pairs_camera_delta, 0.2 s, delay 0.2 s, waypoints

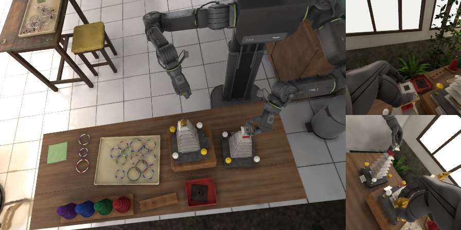R 57 -102 1036, 14 40 90, 44 79 -42, 18, tips 12 24 104, 19 54 105, 5 55 105, -9 36 47, -18 35 43. L 314 60 950, -53 36 76, -2 -91 42, 12, tips 13 -23 104, 13 -56 106, 5 -38 52, -8 -35 48, -18 -35 43. Base. Camera 2073, -14 -41 -90

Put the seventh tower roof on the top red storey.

R: position x=+0 y=+0 z=+0 rotation rx=-0.2 ry=-0.4 rz=-0.1 grip=-15 thumb thumb_x=+1 thumb_y=+11 thumb_z=-3 index index_x=+0 index_y=-4 index_z=-1 middle middle_x=+0 middle_y=-6 middle_z=-2 ring ring_x=+0 ring_y=+0 ring_z=+0 little little_x=+1 little_y=+0 little_z=+0 | L: position x=+4 y=+9 z=+22 grip=-12 thumb thumb_x=+1 thumb_y=-12 thumb_z=-3 index index_x=+2 index_y=+12 index_z=-3 middle middle_x=+0 middle_y=+1 middle_z=+1 ring ring_x=+0 ring_y=+0 ring_z=+0 little little_x=+1 little_y=+1 little_z=+0 | base forward=+0 left=+0 turn_left=+0.0
